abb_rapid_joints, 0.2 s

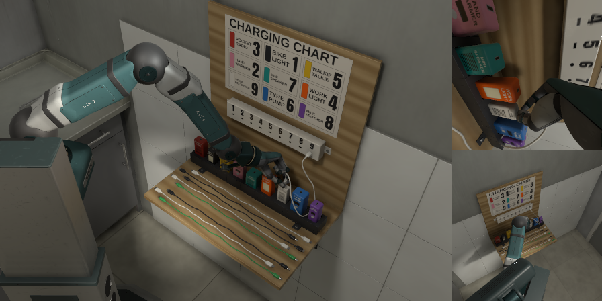R joints 80 56 97 -28 -55, 163 -664 969, -40 -55 -74, 78 -62 4, 0, tips 16 37 124, 16 57 125, 7 45 63. Torso joints 784. Base. Camera -812 -488 1989, 74 0 -67, 0 -100 0
MoveAbsJ [79.5,56.0,96.7,-28.4,-55.0], vmax, fine, tool0;
g_MoveTo 0.0;
Set_thumb [16.0,36.6,123.7];
Set_index [16.0,56.8,125.0];
Set_middle [6.8,44.7,62.5];
Set_torso [784.3];
Set_base [0.0,0.0,0.0];

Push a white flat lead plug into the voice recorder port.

MoveAbsJ [79.5,56.5,96.4,-28.1,-55.0], vmax, fine, tool0;
Set_thumb [21.0,62.6,112.2];
Set_index [21.5,30.3,112.0];
